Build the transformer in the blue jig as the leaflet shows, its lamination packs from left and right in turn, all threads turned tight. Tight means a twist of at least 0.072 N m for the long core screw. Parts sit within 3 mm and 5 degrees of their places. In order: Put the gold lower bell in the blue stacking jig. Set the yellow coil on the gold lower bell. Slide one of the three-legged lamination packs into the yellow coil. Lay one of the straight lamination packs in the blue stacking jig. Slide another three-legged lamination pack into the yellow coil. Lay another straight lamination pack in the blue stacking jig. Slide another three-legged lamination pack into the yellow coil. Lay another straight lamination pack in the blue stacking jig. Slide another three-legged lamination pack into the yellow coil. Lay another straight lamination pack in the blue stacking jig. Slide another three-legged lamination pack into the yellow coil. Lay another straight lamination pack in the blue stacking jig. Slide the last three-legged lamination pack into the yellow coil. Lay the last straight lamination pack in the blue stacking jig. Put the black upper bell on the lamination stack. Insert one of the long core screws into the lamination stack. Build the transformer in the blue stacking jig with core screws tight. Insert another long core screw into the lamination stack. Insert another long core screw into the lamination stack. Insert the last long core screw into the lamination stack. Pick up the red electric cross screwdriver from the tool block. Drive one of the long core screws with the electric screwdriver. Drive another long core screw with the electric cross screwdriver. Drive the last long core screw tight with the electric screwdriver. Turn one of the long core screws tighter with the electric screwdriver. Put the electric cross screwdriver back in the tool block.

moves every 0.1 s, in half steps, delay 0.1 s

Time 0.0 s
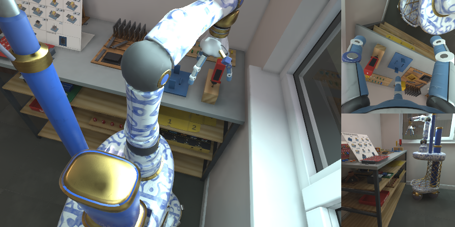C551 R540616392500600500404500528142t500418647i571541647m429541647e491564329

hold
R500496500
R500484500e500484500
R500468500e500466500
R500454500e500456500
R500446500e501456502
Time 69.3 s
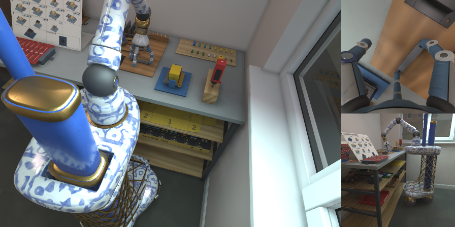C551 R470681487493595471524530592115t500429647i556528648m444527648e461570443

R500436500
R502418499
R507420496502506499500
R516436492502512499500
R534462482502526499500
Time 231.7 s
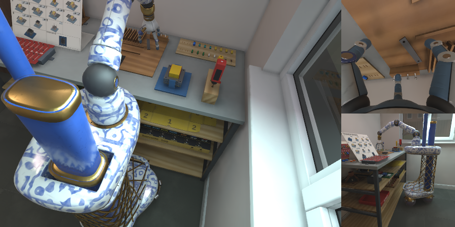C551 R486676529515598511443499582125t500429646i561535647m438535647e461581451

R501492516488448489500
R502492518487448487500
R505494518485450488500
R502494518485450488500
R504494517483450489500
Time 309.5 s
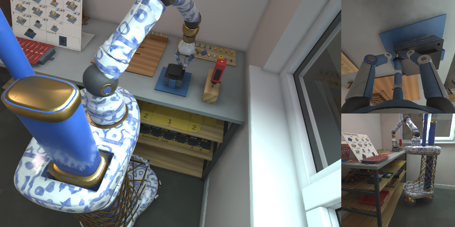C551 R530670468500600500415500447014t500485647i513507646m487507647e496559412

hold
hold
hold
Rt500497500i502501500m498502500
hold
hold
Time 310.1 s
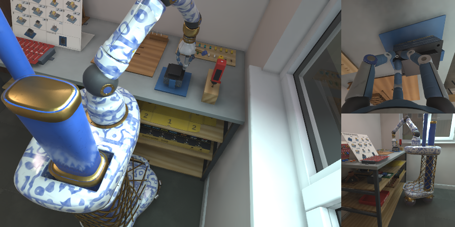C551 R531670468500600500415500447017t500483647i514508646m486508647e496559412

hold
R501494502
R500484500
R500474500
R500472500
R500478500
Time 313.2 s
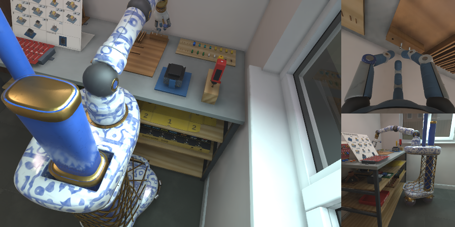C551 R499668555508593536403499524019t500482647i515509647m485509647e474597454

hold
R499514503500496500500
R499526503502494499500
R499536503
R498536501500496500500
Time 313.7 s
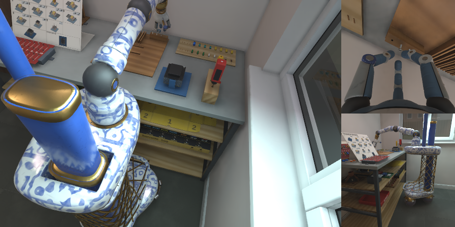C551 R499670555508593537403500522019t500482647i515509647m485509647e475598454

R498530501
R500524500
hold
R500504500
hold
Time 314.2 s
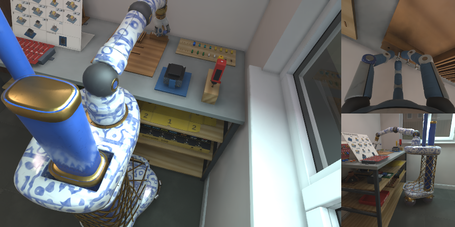C551 R499677555507593537402500521018t500482647i514508646m485509647e475601455

Ri502501501
Rt500503500i500499501m502498500
Rt500505500i497498501m504497500
Rt500505500m504497500
Rt500505500i497498501m505497500
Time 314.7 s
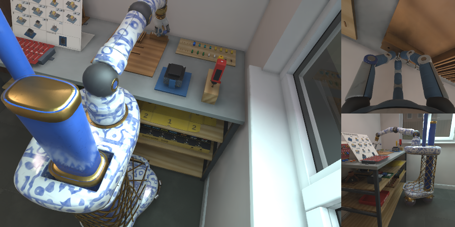C551 R498677555507593537402500521011t500487647i511507646m488507647e475601455

Rt500505500i496497500m505498500
Rt500505500i496497500m505497500
Rt500505500i495496500m505497500
Rt500503498i496497497m504498497
Rt500506496i492494494m510495493
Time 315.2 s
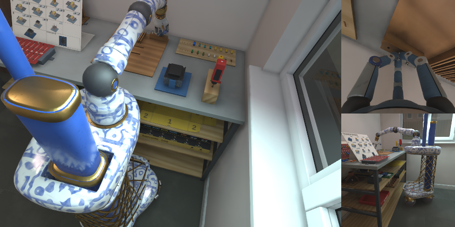C551 R498677555507593537402500521002t500491648i508506648m492504648e475601455

Rt500510494i487491491m514492490
Rt500507496i492494495m509495494
Rm507496495
Ri494493495m506496496
Rt500507496
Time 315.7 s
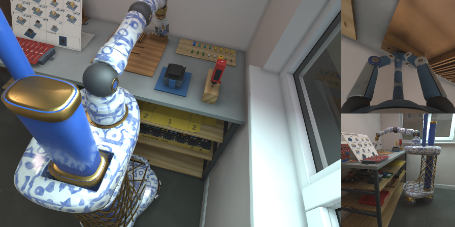C551 R499677555507593537402500521000t500492646i506506646m495503645e475602455

hold
R500496500t500506497i496492497m505497497
R500484500t500505498i497493498m503498498
R500468500t500504498i499494498m502498499
R501454497t500504498i499494498m500499499
R503450491500502500500i499495499m500499500
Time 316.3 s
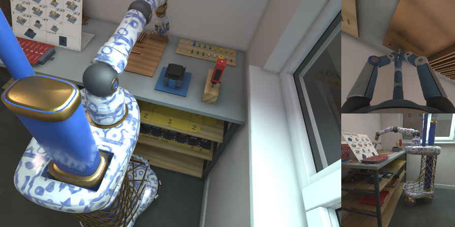C551 R499672555507593537402500521000t500491646i507505646m494504646e475599455

R509462470498506501500t500504499
R515476447495512503500
R523482418492518506500t500503498i498496498
R525482397490522507500t500503498m500499500
R530480382490524507500i498497498e502404441
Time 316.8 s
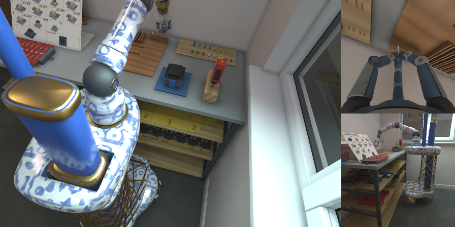C551 R502665542509594533405498531002t500491647i508505647m493504646e477584448

R531480376488524508500t500503499m502499499
R532480374486526507500
R533480375486526507500
R533480375487526509500
R533480375487524509500
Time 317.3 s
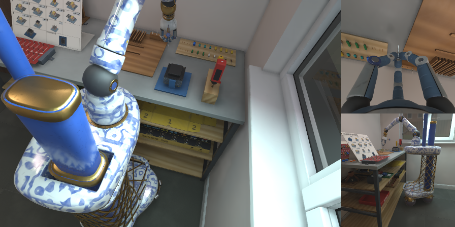C551 R511660507509597521416496553002t500491647i509505646m494504646e477559428

R534480374487524509500
R533480375487526509500i498498499
R532482378487526509500
R534480377487526509500
R533480375487526509500
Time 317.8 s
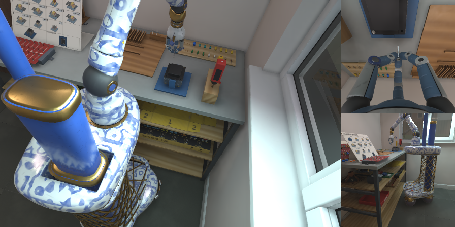C551 R519655474505599510430496572002t500491647i509506647m494504646e477548412

R534480377488524508500
R532484388488522508500
R528488400488520508500
R519504427491516504500
R512522453494510502500
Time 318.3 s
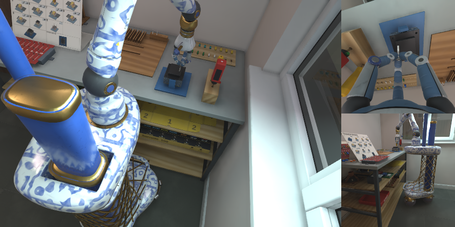C551 R525652449500600502444498583002t500491647i509506647m494504646e475544402

R507536478
R504540492
R502528499498500501500
hold
hold
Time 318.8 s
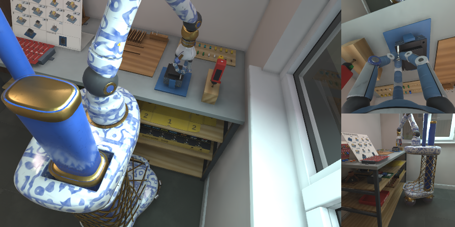C551 R526660444499600500447500585002t500491647i509506647m494504646e479545404

hold
R500500500505500497500t500504498i496496498m504498498
R500500500511500495500t500505497i495495497m505497497
R500502500516500492500i494495496
R500504500521500491500t500506496i493494495m505497496
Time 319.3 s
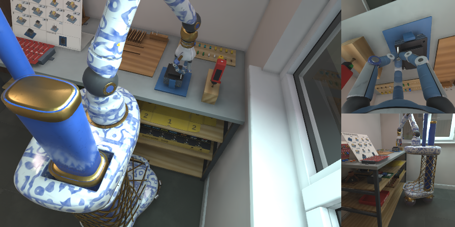C551 R526660444503600507447496585000t500492646i508505646m496503645e477544401

R498502501519500492500t500507496i491493494m506497496
R499502498514500493500i492493495
Rm505497497
Rt500508497
Rt500508496i491492494
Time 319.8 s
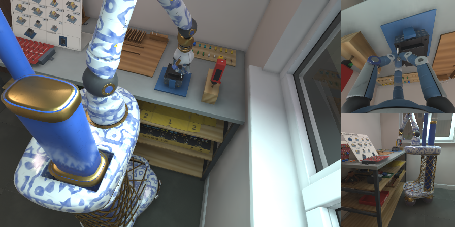C551 R526660445508598517446490584000t500492646i507505646m496502644e476542397

hold
Rm506497497
R498502497i491491494m506496496
R497506492
R497506492502500499500t500508496
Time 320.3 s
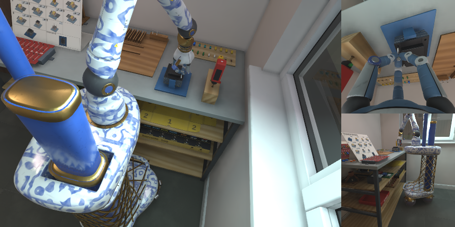C551 R526661444508598517446490584000t500492646i507505646m497502644e476542397

R498502497
Ri490491493
hold
R500500500497500502500
R503498505485500510500
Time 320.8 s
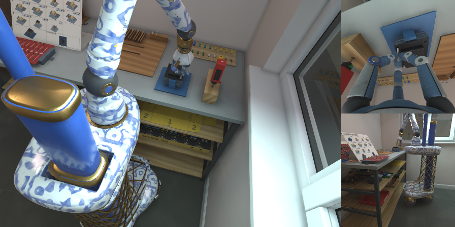C551 R526661444507598517446490584000t500492646i507505646m497502644e476542397

R506496508475500517500
R507498507480500513500t501509495i490490493m507497496
R502502503
hold
R500504500
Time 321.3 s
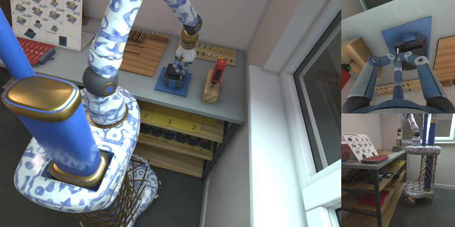C551 R526661444499600504447496585000t500493646i507505646m497502644e479545403

hold
R500504500t501510495i490489492
Rt501510495i489489492
R500504500t501510495m507496496
R500506500
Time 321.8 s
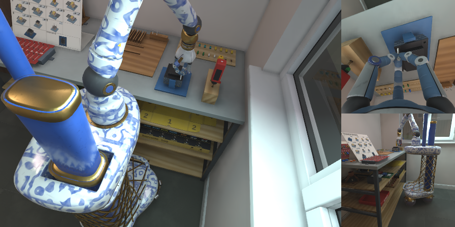C551 R526662445499600505447496585000t500493646i507505646m497502644e480546403

R501510502498500501500
R500498500
Ri488495493m509494494
Ri487495493
hold
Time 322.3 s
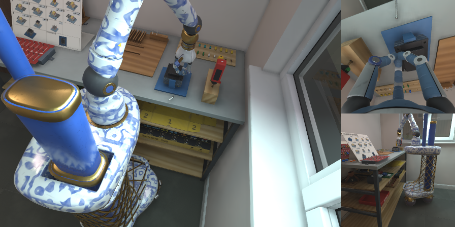C551 R526662444499600504447496585000t500493646i508502646m497503645e480546403

hold
hold
hold
Rt500504498i494499497m502498498
Rt500502499i497500499m500499500
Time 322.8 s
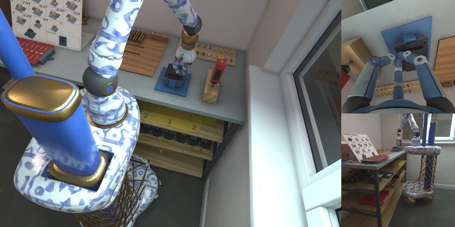C551 R526662445499600504447496585000t500492646i508502646m496503645e480546403

R500500500i497500498
Rt500502498
hold
hold
hold
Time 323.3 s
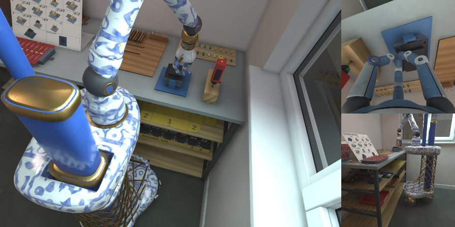C551 R526662445499600504447496585000t500491646i509503646m495504645e480546403

Rt500500501i500501501m499500502
Rt500503501i497500501m501499502
Rt500504500m501499500
Rt500503499m501499499
Rt500505497i494497496m506496496
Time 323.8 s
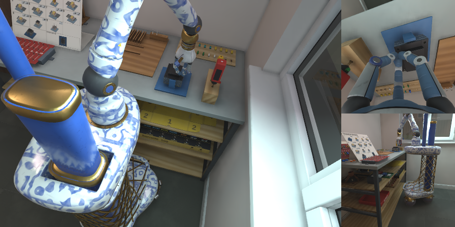C551 R526662445499600504447496585000t500492648i508504648m494505648e480546403

hold
hold
hold
Rm506496497
hold
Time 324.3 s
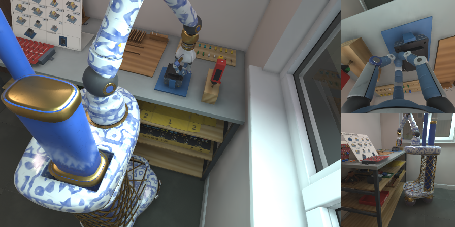C551 R526662445499600504447496585000t500493647i508503647m495504647e480546403

hold
hold
hold
R495494511500498500500t500503498i496498497m504497497
R490488525502494499500t500498499i500501499m499500499
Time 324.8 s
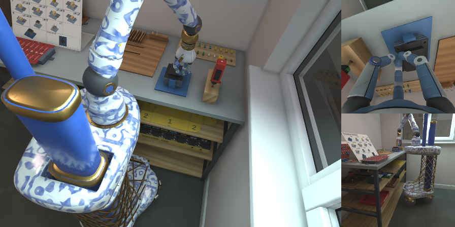C551 R526662445499600504447496585000t500493647i508503647m495504647e480546403

R484490552504490495500t500492500i506504500m492504500
R476496576506486494500t500490500i507505500m490505500
R469504597508480494500
R464508612508478494500
R463510615509478492500t500499500
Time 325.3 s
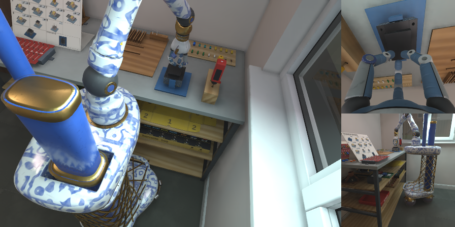C551 R520661466502600509435495576018t500482646i515508646m486509647e479548411

R463510618509478492500m499500500
R463508615512476492500
R463508615512476492500
R462510616510478493500t500501500
R462510616509478492500
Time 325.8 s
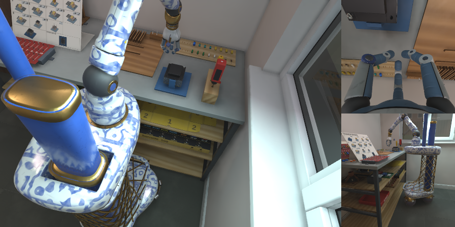C551 R511664496506598517421495561019t500482647i515508646m485509647e478556425

R463510618511476491500
R463510615512476492500
R463510615512478492500
R465510617512478492500
R463510618512476492500
